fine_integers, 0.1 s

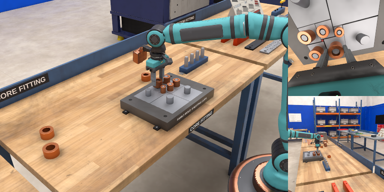R 645 244 939, 0 0 -100, 2 100 0, 45. Camera -150 1231 1619, 57 -64 -51, -75 -66 -2
64476,24444,93899,-316,-31411,61,4548

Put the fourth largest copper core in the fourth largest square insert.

64547,24398,93254,-318,-31408,62,3549
